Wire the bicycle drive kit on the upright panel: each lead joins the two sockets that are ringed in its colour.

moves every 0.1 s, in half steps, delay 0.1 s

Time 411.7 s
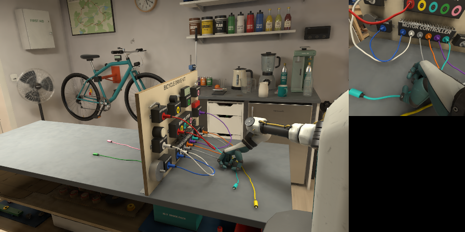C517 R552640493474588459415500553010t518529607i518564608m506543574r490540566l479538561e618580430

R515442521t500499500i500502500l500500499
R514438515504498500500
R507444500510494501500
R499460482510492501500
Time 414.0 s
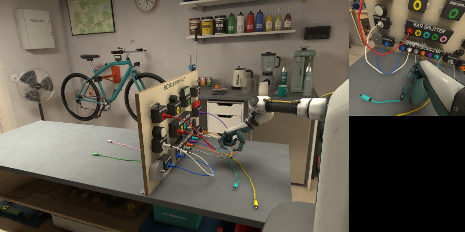C517 R553617493475590464413496549012t518528607i518566608m506543574r490540566l479539560e626559432

R501472497e490484495
Re490496495
hold
hold
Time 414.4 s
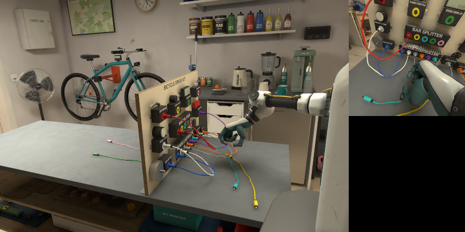C517 R554613493475590464413496549012t518528607i518566608m506543574r490540566l479538560e625555432

hold
hold
R502502485500498500500
R505510474
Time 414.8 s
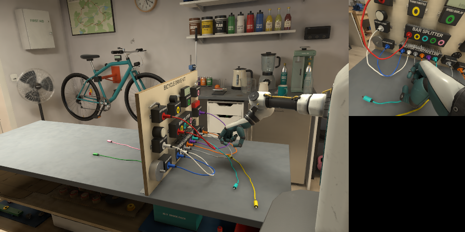C517 R554613493475590463413496549012t518528607i518566608m506543574r490540566l479539560e625555432

R508518463497496499500
R509520457495496499500
R510528447495494499500
R510530443495494499500
